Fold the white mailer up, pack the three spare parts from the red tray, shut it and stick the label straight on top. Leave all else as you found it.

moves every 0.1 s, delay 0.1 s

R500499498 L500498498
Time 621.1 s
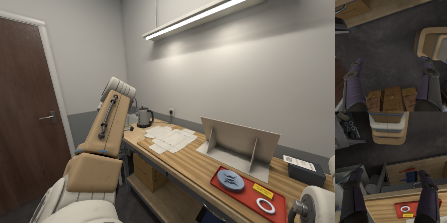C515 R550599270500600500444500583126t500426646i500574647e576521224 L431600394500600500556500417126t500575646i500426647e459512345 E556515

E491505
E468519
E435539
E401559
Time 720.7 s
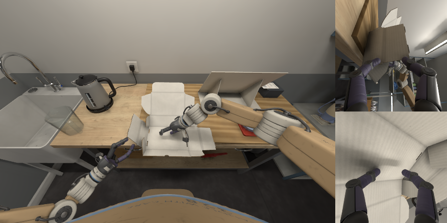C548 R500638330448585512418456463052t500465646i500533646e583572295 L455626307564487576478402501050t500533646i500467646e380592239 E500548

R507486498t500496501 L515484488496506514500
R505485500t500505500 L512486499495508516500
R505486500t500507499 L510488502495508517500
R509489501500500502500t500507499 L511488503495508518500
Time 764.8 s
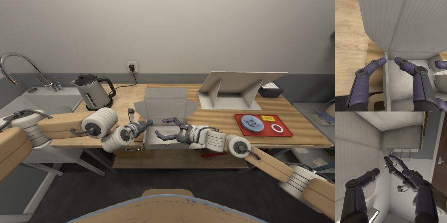C548 R494612323414525545454503411052t500465646i500534647e601599262 L472619336520564574596472498017t500515646i500482646e402569292 E500548

R518501487502510501500t500501500i500499500 L506493505488490489500t500495500i500504500e510483512
R518502487502510502500 L507494504488490489500t500495500i500504500e508476513
R519504488502511502500 L507497502489490489500t500495500i500504500e505475511
R519505488502511501500 L507499501489489489500t500495500i500504500e506478509
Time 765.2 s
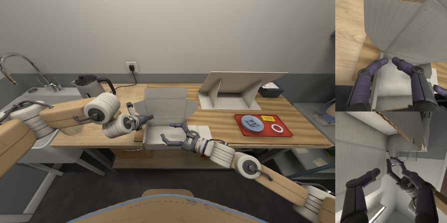C548 R503613318423522559440504420051t500466646i500533647e605603246 L475617339522573564588456520004t500508646i500487646e406561297 E500548

R520507488502510501500 L508501500488489490500i500504500e507480508
R521508489502510501500 L509503499488489491500i500505500e509484507
R522508489502511502500 L510504499488489491500i500505500e510494504
R522510489502511502500 L510506498488489491500i500505500e508501502
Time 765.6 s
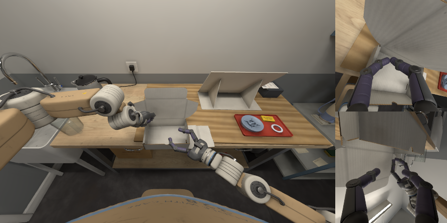C548 R511616314431520569430505429051t500466646i500533647e607603235 L478619339522580556577451540000t500505646i500491647e409556299 E500548

R521511490502511501500 L510507496488489491500t500496498i500505497
R521511491502510501500 L510508496488488492500t500494498i500507497
R521512491502510502500 L510509496488488493500t500495498i500505497
R522513491502511502500 L512510496488488493500i500505498
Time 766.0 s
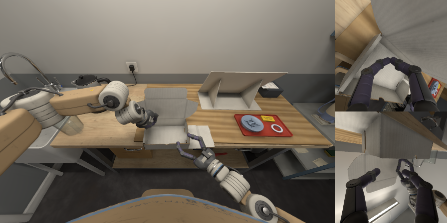C548 R521622311442517580420505440051t500466646i500533647e607603223 L483623338524586545562451561000t500505646i500492647e413557300 E500548

R521513492502511501500 L511510495488487494500
R520514492503510501500 L511510495488487494500e514499503
R519515493503510501500 L511510495489487494500e513497503
R518515493502510502500 L511510495489487495500t500497498
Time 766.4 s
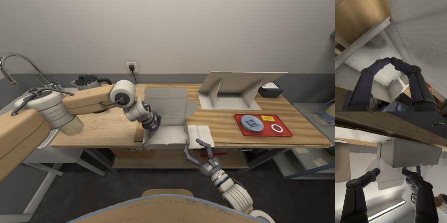C548 R532629307456512589411505455051t500466646i500533647e605602212 L489629336525591532542460582000t500505646i500492647e420558301 E500548

R517515494502511502500 L511510495488487496500i500505498
R516516494502511501500 L511510496488487496500
R515516494502510501500 L510509496488486496500t500497499
R514516495503510502500 L510508496488486497500
